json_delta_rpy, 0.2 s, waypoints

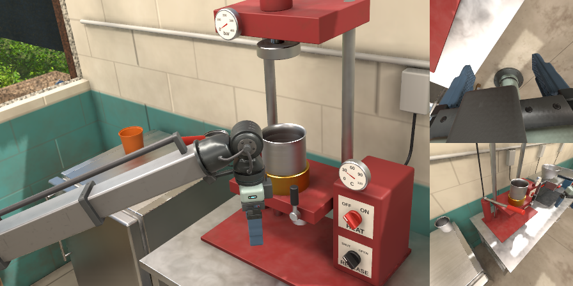R 981 -56 269, 0 0 -100, 0 -100 0, 94. Camera 939 -976 929, -2 90 -43, 99 -2 -11

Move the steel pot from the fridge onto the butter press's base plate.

{"arm": {"position": {"x": -9.9, "y": 5.2, "z": -5.0}, "grip": 0.57}}
